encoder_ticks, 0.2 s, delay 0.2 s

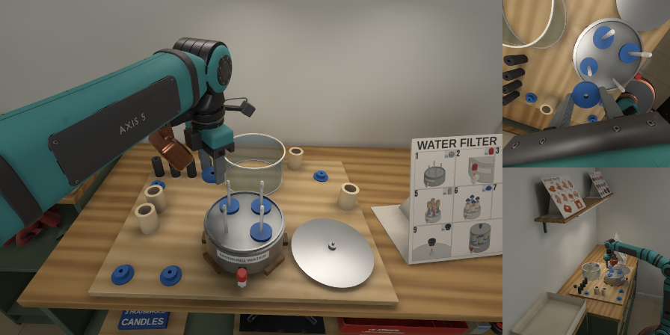R joints 37 -1 90 0 91 -152, 524 -350 215, 0 0 -100, -91 -42 0, 47. Camera 65 -326 573, 77 -19 -61, -23 -97 1
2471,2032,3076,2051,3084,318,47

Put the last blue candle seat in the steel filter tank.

2536,1978,3145,2048,3072,253,39
